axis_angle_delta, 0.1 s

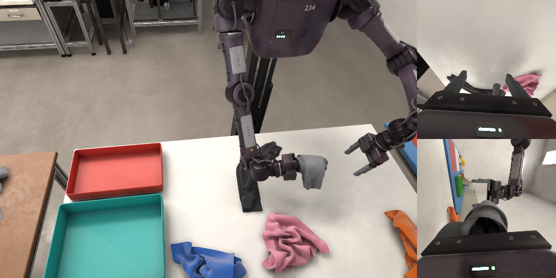R 489 72 1004, 11 97 22, -17 -20 97, 8. L 490 234 992, -3 -37 -93, 100 -10 0, 90. Base. Camera 985 -427 1873, -60 10 -79, 13 99 3

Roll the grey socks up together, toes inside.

right position: -0.1 0.0 -0.1; rotation: -0.29 -0.89 -0.36 0.2; gripper: 0.7
left position: 0.0 -0.1 0.0; rotation: -0.07 -0.04 -1.00 0.4
base: 0.0 0.0 0.0
